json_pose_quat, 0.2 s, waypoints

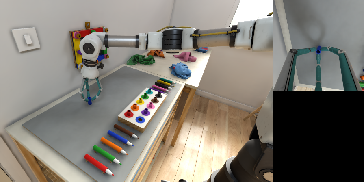R 721 -34 52, 13 3 -99, -87 49 -10, 17, tips 0 -15 199, 13 7 200, -13 8 199. Base. Camera 234 390 529, 37 -75 -56, -86 -50 9
{"arm": {"position": [0.721, -0.034, 0.052], "rotation": [0.062, -0.505, 0.861, -0.020], "gripper": 0.017, "thumb": [0.000, -0.015, 0.199], "index": [0.013, 0.007, 0.200], "middle": [-0.013, 0.008, 0.199]}, "base": [0.000, 0.000, 0.000]}

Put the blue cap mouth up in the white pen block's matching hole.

{"arm": {"position": [0.722, -0.034, 0.046], "gripper": 0.002, "thumb": [0.000, -0.011, 0.198], "index": [0.009, 0.005, 0.199], "middle": [-0.009, 0.006, 0.198]}}
